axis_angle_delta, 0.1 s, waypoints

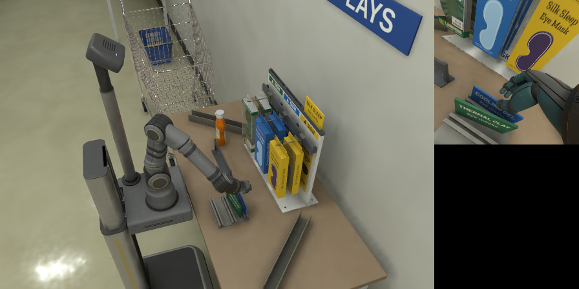R 392 -113 114, -1 31 -95, 100 5 0, 13, tips 13 27 104, 20 52 105, 5 52 105. Base. Camera 45 -1083 1344, 18 71 -68, 96 -27 -3

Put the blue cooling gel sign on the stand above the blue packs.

position: 0.0 -0.1 0.0; rotation: -0.94 0.15 -0.30 0.8; gripper: 1.2; thumb: 0.0 0.0 0.0; index: 0.0 0.0 0.0; middle: 0.0 0.0 0.0
base: 0.1 0.0 0.0
